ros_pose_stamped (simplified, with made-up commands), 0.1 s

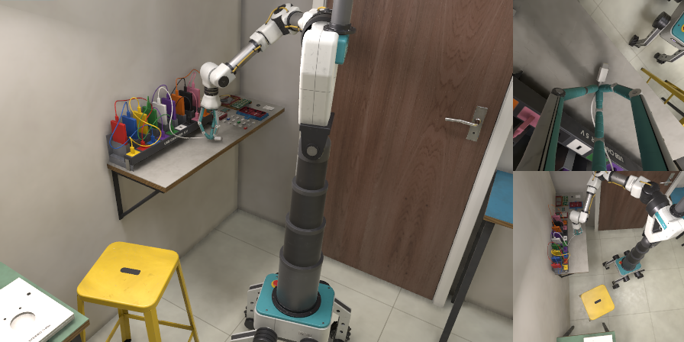R 499 -399 850, 4 -1 -100, 3 100 -1, 0, tips 0 -7 201, 6 3 201, -3 4 200. Base. Camera -104 1242 1737, 20 -83 -52, -97 -25 4
pose: {position: {x: 0.4992, y: -0.3989, z: 0.8496}, orientation: {x: 0.015, y: 1.000, z: -0.003, w: 0.019}}
gripper: {position: 0.0000}
thumb: {thumb_x: 0.0000, thumb_y: -0.0074, thumb_z: 0.2009}
index: {index_x: 0.0056, index_y: 0.0034, index_z: 0.2007}
middle: {middle_x: -0.0025, middle_y: 0.0036, middle_z: 0.2002}
base: {forward: 0.0000, left: 0.0000, turn_left: 0.000}

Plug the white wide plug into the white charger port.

pose: {position: {x: 0.4640, y: -0.3581, z: 0.8545}, orientation: {x: 0.033, y: 0.998, z: -0.009, w: 0.061}}
thumb: {thumb_x: 0.0000, thumb_y: 0.0029, thumb_z: 0.1975}
index: {index_x: -0.0049, index_y: -0.0031, index_z: 0.1963}
middle: {middle_x: 0.0054, middle_y: -0.0033, middle_z: 0.1963}
